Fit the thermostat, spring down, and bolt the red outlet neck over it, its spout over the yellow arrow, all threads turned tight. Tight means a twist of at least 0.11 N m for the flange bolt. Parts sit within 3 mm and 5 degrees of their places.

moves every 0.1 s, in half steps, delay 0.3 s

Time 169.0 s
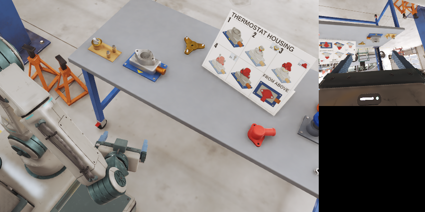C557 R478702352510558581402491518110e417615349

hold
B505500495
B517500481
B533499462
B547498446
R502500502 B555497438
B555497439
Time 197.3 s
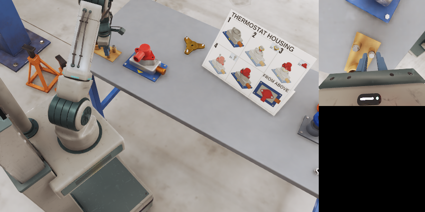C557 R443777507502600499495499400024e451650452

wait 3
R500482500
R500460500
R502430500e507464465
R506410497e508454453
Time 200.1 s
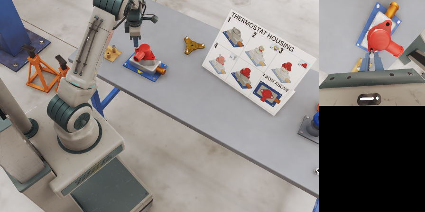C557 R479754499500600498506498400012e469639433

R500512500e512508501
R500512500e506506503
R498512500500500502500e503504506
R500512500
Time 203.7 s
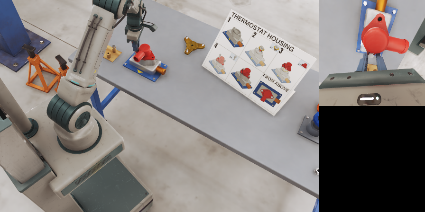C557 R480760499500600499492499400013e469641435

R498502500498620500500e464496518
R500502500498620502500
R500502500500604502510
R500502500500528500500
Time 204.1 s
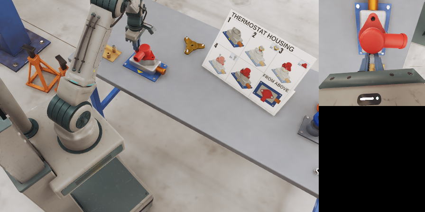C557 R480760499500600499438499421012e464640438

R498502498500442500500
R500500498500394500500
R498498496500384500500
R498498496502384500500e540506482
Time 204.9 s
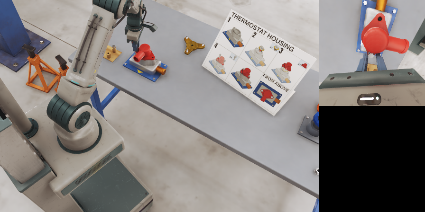C557 R479760499500600500491500400012e469641435

R500502500498620500500
R500502500498622502500
R500502500498606500510
R500502498498528500500
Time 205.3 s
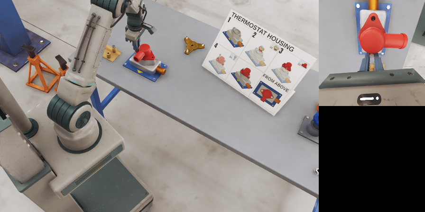C557 R480760499500600499439499421012e464641438

R498500498500442500500
R500498498502394500500e540504482
R498498498502384500500
R498500496500384500500
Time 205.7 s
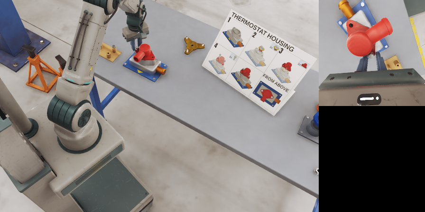C557 R479760499500600499423499437022e461640439

R498500496500398500478
R500500498500476500500
R500500498498562500500
R500500500498610500500e469494515
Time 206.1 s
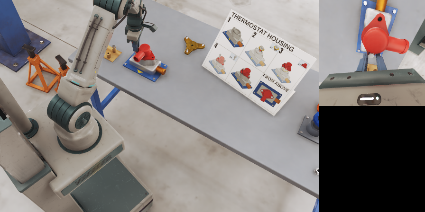C557 R479761499500600499484499401017e467641436

R502502500498620502500
R502502500498620502500
R502502498498604500510
R500502498500528498500
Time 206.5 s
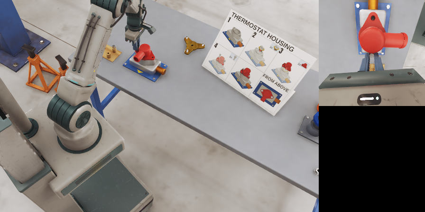C557 R479760500500600499438499421012e464641438

R498500496500444500500
R500498496500396500500
R500498496500384500500e540506482
R498500498500382500500
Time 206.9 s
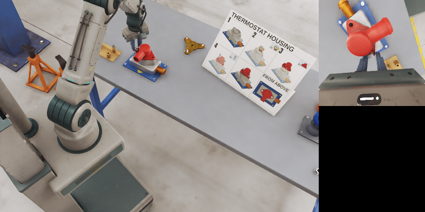C557 R479761499500600499423499437022e461640439

R500500498500398500478
R500500498500476500500
R498500498500562500500
R500500500500610500500e469494513
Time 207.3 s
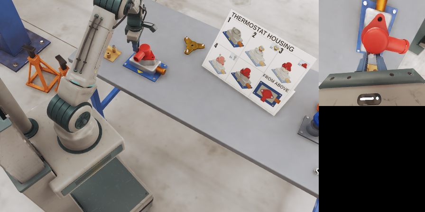C557 R479761499500600499492499400013e469642436

R500500500498620500500
R500502500498620502500
R500502500498604500510
R500500498500528500500
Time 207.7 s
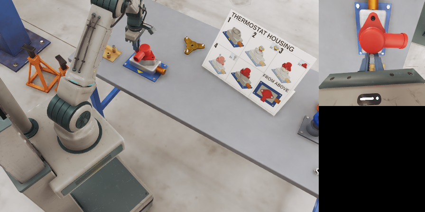C557 R479761500500600499438499421012e464641438

R498500498500442500500
R500498496500396500500e538504482
R498500496500384500500
R498500496502384500500
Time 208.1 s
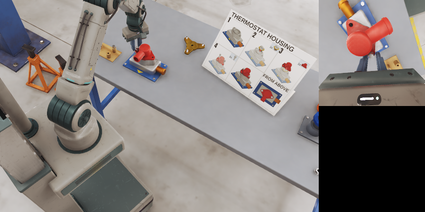C557 R479761499500600499423499436022e461640439

R500498496500392500500
R500498498500430500500
R500500500500472500500
hold
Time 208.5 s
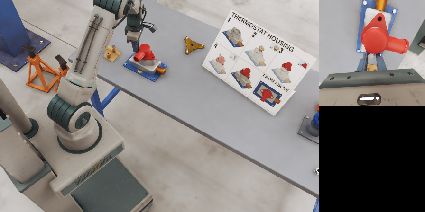C557 R479761499500600499493499400022e469641435

R500500500
R500500500500508500478
R500500504500546500500
R501500506500590500500
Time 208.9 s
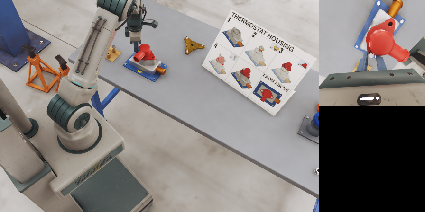C557 R479761499500600499505499400022e470642435

R500500502500614502500e469496515
R502500504498618502500
R502502502498616500500
R502502502498600500510
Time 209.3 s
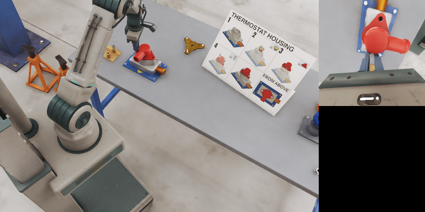C557 R479761500500600499455499411012e465641437

R500500500500524500500
R500498498502440500500e523500490
R500498496502392498500
R500500496502382498500
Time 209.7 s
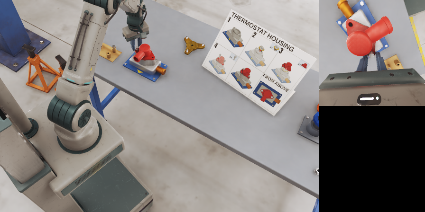C557 R479761500499600499413499451022e460641440

R498500498500382500500
R500498496500398500478e538508482
R502498498500476500500
R500500500500562500500
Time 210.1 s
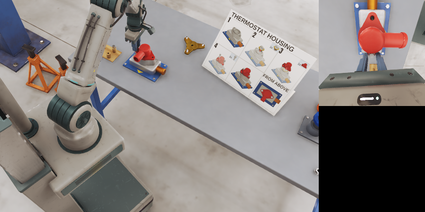C557 R479761499500600499474499403022e467641437

R500500502498610500500
R502502502498618500500
R502502502498620500500e467498515
R502502502500604500510
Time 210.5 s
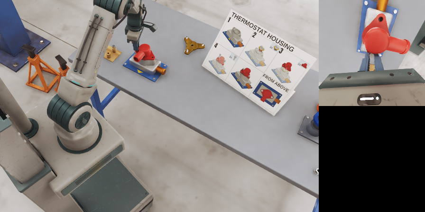C557 R479761499500600499456499410012e465641437

R500502500500526500500
R498500498500440500500
R500498496500392500500
R500498496502382500500
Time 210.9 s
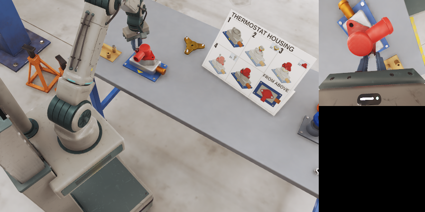C557 R479761500500600499413499451022e460641439

R498500498502384500500
R500500498500400500478e539508484
R500500498500476500500
R502500500500560500500
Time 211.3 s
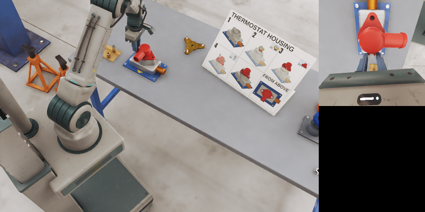C557 R479761499500600499474499403022e467641436

R502500502498608500500
R502500502498620500500
R502500502498620500500e466496517
R502500500500602500510
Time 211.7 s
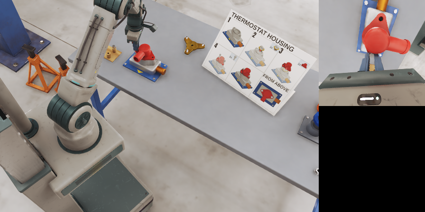C557 R479761500500600499456499410012e466641437

R500500498500524500500
R498500498500438500500
R500500498500392500500
R500500498500384500500
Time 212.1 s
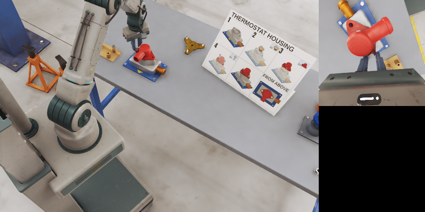C557 R479761500500600499413499451022e460640439

R498498496502384500500e540508482
R500498496502398500478
R502500498500476500500
R500500502498562500500
